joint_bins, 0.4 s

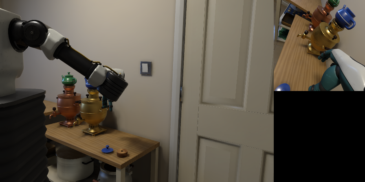R joints -6 56 114 63 -61 -12, 420 -374 243, 0 0 -100, 86 50 0, 83, tips 15 -2 124, 24 96 126, 7 96 126, -10 40 66, -21 39 60. Torso joints 437. Base. Camera -791 -583 525, 99 3 -15, 3 -100 2

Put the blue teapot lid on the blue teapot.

99 103 111 106 157 110 220 128 128 128 128 128 128 128 128 128 128 128 128 128 128 128 128 128 128 128
